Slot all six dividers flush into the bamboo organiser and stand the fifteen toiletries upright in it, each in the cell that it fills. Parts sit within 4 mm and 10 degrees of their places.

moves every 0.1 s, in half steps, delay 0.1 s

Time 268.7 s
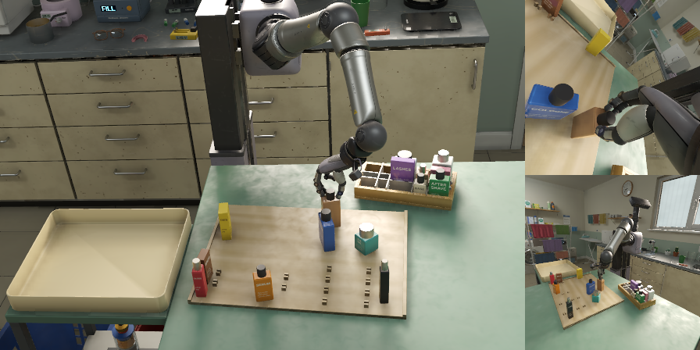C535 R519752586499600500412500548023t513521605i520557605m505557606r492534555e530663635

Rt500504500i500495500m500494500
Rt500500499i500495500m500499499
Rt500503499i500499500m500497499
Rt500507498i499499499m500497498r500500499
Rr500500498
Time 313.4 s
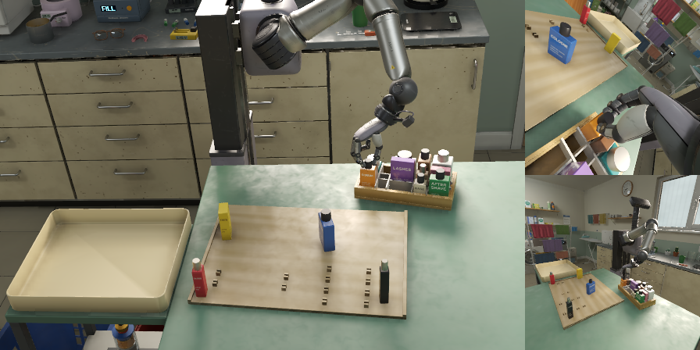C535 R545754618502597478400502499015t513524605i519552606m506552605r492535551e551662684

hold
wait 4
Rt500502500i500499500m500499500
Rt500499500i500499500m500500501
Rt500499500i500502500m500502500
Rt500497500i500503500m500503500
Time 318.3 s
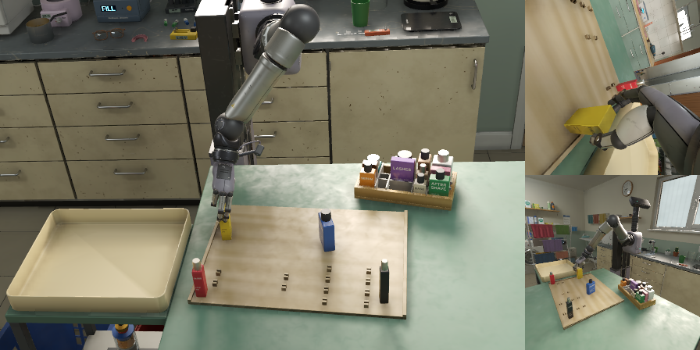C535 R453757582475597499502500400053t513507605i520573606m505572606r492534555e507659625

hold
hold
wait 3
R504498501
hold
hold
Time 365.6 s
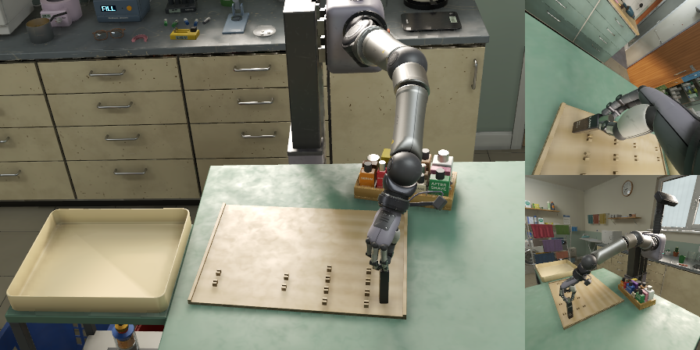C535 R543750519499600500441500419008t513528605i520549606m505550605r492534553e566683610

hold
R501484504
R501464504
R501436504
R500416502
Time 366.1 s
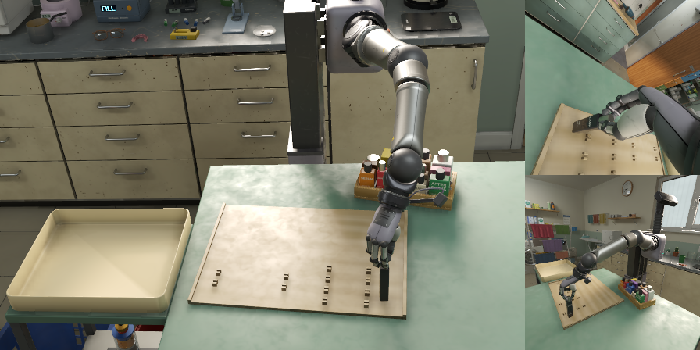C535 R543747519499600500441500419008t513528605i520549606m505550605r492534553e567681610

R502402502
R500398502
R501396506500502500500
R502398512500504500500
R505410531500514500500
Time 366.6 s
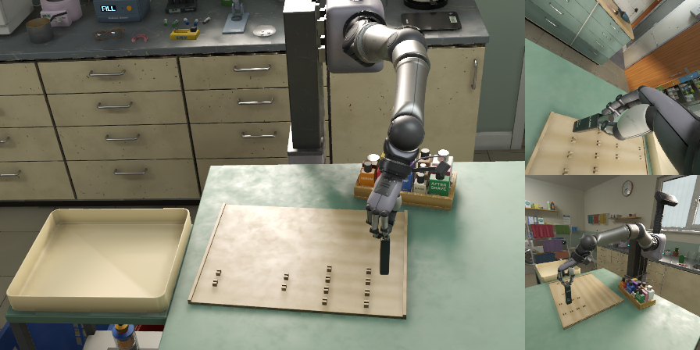C535 R543726519500600500440500420008t513528605i520549606m505550605r492534553e566673613

R509428556500528500500
R512454589500546500500
R517474622500562502500e606466568
R521490647500576502500
R522498662500584500500
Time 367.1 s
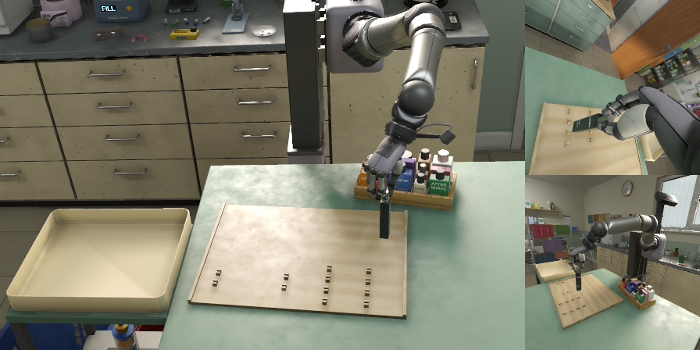C535 R545715535500600500420500440008t513528605i520549606m505550605r492534553e577662622

R521500668500588500500
R521500670500590500500
R521500672502590500500
R523500672502590500500
R521500672502590500500
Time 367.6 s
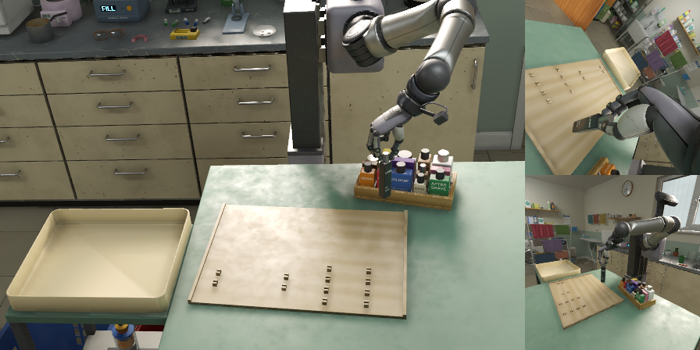C535 R550715570500600499400500499008t513528605i520549606m505550605r492534553e600663640

R521500670502590500500
R520500663502586500500
R518500651502580500500e534522562
R517502634502572498500e528522553
R515506620502562498500
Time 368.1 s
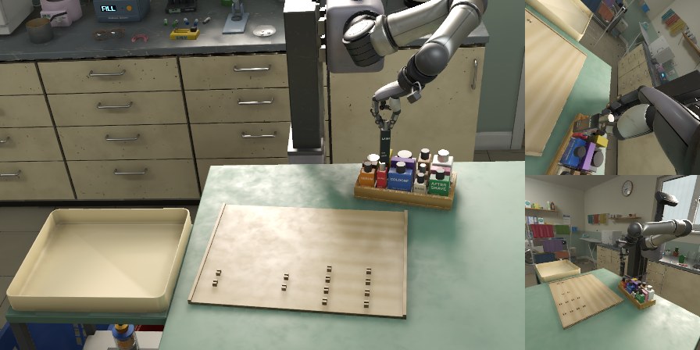C535 R554715604500600499419500558008t513528605i520549606m505550605r492534553e610666657

R513524597502552498500
R509550572502538500500
R504576547502524500500t499503499i500498499r500500499
R502596525502512500500
R500596510
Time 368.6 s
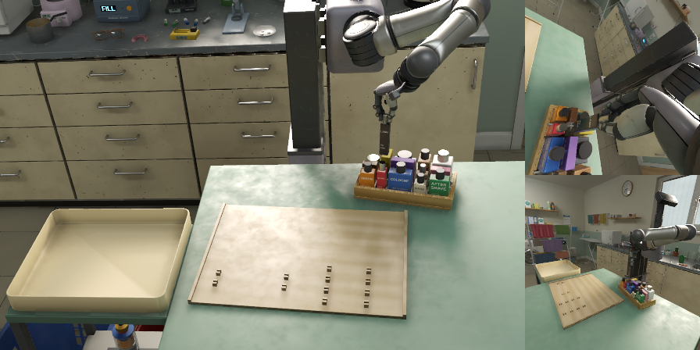C535 R556724621500600500440500580008t512528605i520548605m505550605r492534553e615672664

R499584504
R499558504
R499532504
hold
hold
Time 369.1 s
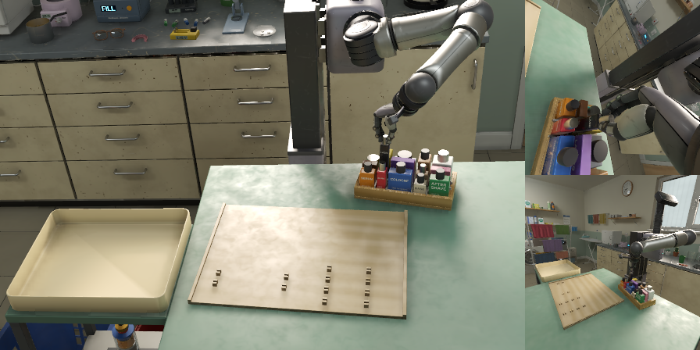C535 R556738622500600500441500581008t512528605i520548605m505550605r492534552e616678662

hold
hold
Rt501503499m500499500
R498498502
hold
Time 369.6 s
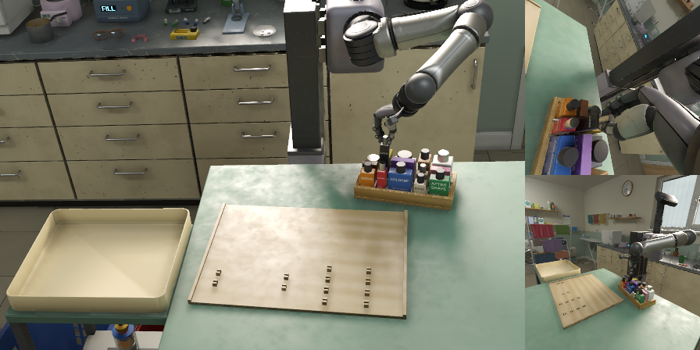C535 R556739622500600500441500581008t512528604i520548605m505550605r492534552e616678662

hold
hold
R498502500505504497500
R498504500507506493500
R498506500507506493500
R498506500
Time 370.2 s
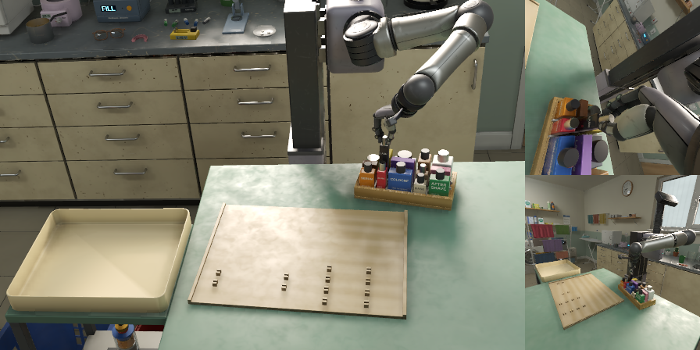C535 R556739621501600502443499582008t512528604i520548605m505550605r492534552e616678659

R498508502
R500510502
R500516502
R500520502
hold
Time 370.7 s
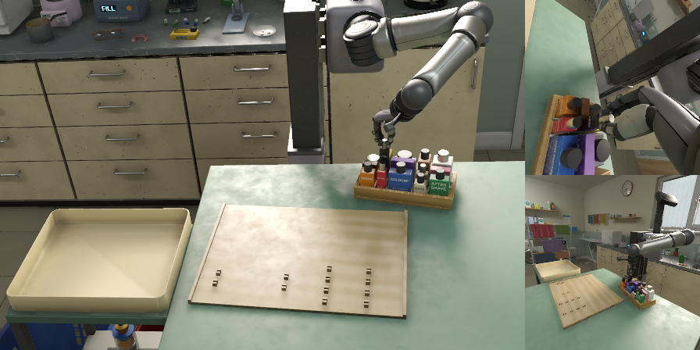C535 R556741621503600504444499583008t512528604i520548605m505550605r492534552e615678657

hold
hold
hold
R500512502t502503499m500498499
R500524502500498500500
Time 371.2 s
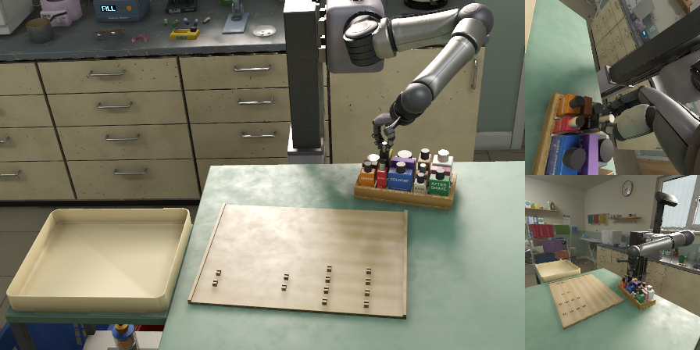C535 R556743621503600504444499583008t512528604i520548605m505550605r492534552e615679657

R500534502
R500532502e505522495
R500522502
R500510502
hold
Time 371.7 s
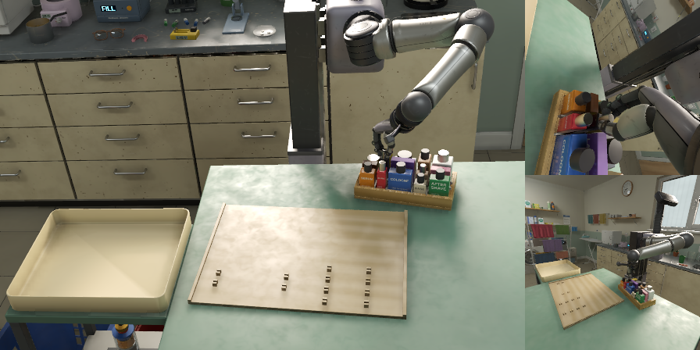C535 R556749621503600504443499582008t514528604i520549605m505550605r492534552e616682656

hold
Rt500502500i500499500m500499500
Rt500501500i500500501m500500501
Rt500499500i500502500m500502500
Rt500497500i500503500m500503500
Rt500496499i500504499m500504499
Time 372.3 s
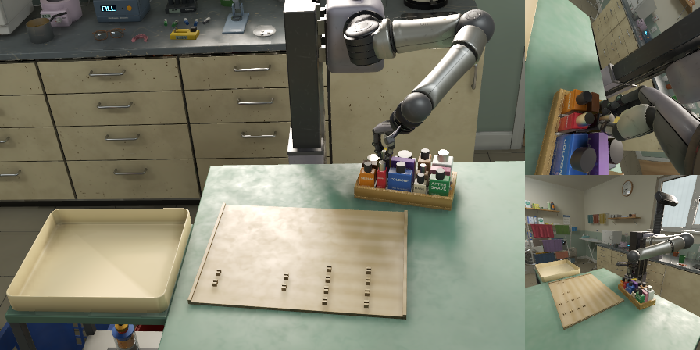C535 R556750621503600504443499582010t513527604i520550606m505551605r492534552e616683655

Rt500496500i500505500m500504500
Ri500504500r500500502
hold
R500488502t499499500r500500502
R500468502r500500502
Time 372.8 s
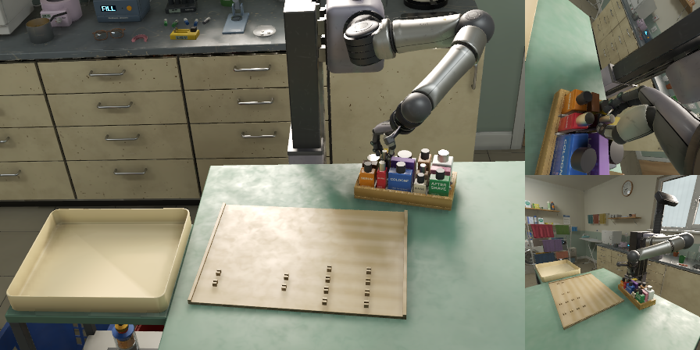C535 R556750621503600504443499582020t513523604i520555606m505555605r492534554e616683655

R500448502
R499434504
R499430504
R499432504
R500434502
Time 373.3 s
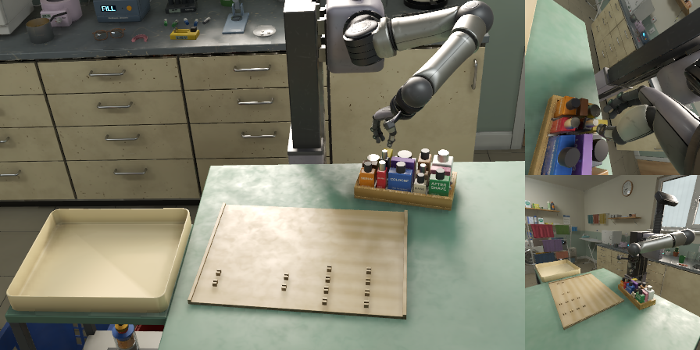C535 R556738621503600504443499582020t512523604i520555606m505555605r492534556e615678658

R500432502
R500432502
R500432502
R500446502
R500468502
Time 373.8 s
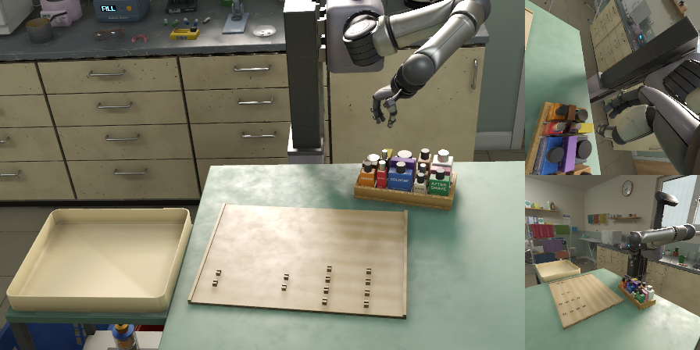C535 R556724621503600503443499582020t512523604i520555606m505555605r492534556e614672661

hold
R500496502
hold
hold
hold
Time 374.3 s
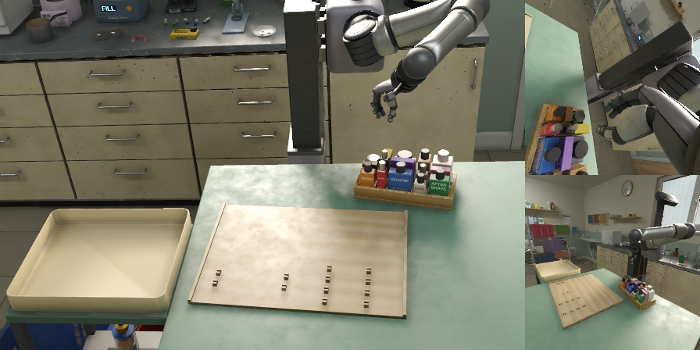C535 R556721621503600504443499582020t512523604i520555606m505555605r492534556e613670662

hold
hold
hold
hold
hold
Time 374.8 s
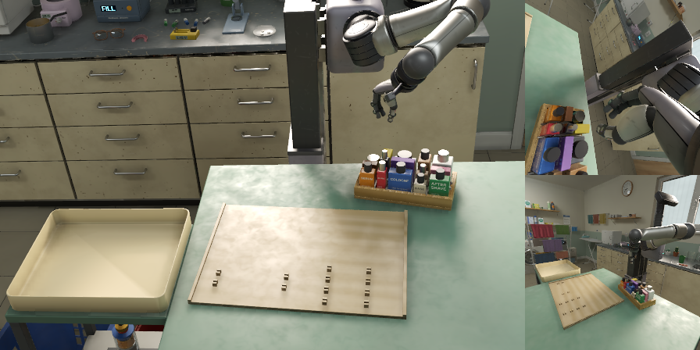C535 R556721621503600504443499582020t512523604i520555606m505555605r492534556e613670662

done
